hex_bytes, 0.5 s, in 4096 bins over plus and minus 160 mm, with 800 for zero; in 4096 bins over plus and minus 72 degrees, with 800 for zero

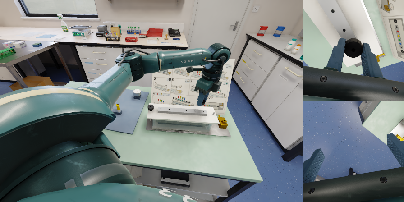R 356 71 71, 0 100 0, -68 0 74, 110. L 225 361 428, 0 100 0, 72 1 69, 28. Base. Head 47 40. Camera 513, 0 64 77, 100 0 0

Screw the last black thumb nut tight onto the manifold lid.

80080080080080080000053B9557F7802806578FF6800800800800800
